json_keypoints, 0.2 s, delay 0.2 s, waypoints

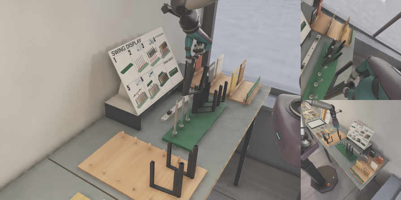R 434 -185 360, 8 9 -99, -62 -78 -12, 2, tips 16 34 124, 16 59 125, 7 45 63, -10 43 56, -22 42 51. Base. Camera 393 773 773, 17 -83 -53, -98 -21 1
{"arm": {"points": [424.8, -195.5, 479.2, 441.2, -176.6, 361.3, 427.3, -194.0, 358.7], "thumb": [16.0, 34.5, 124.0], "index": [16.1, 58.9, 125.4], "middle": [6.5, 44.9, 63.2], "ring": [-10.4, 43.2, 55.9], "little": [-22.1, 42.0, 50.9]}, "base": [0.0, 0.0, 0.000]}

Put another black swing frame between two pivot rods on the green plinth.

{"arm": {"points": [385.7, -226.6, 481.9, 413.2, -211.4, 365.6, 396.4, -221.7, 362.0], "thumb": [18.1, 49.6, 118.9], "index": [18.6, 42.3, 119.2], "middle": [6.5, 45.0, 63.2], "ring": [-9.7, 42.6, 56.7], "little": [-21.4, 41.0, 51.7]}, "base": [-0.1, 0.0, 0.001]}
